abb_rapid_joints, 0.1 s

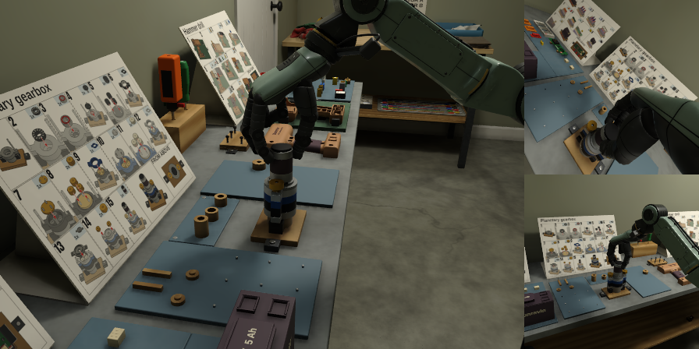R joints 11 4 118 4 -87 -6, 570 -62 141, -1 1 -100, 100 -7 -1, 29, tips 20 31 148, 31 79 150, 9 78 150, -14 51 67. Torso joints 766. Camera 753 659 437, -19 -89 -42, -98 21 0
MoveAbsJ [11.3,4.3,118.5,4.5,-86.7,-5.8], vmax, fine, tool0;
g_MoveTo 28.7;
Set_thumb [19.8,30.5,148.5];
Set_index [31.0,78.6,149.7];
Set_middle [8.6,78.0,149.7];
Set_ring [-14.3,51.3,67.3];
Set_torso [765.9];

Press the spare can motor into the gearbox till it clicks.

MoveAbsJ [11.3,4.2,118.5,4.5,-86.6,-5.8], vmax, fine, tool0;
g_MoveTo 13.7;
Set_thumb [22.6,61.4,138.4];
Set_index [28.8,64.0,144.9];
Set_middle [7.7,62.2,142.9];
Set_ring [-14.3,51.4,67.3];
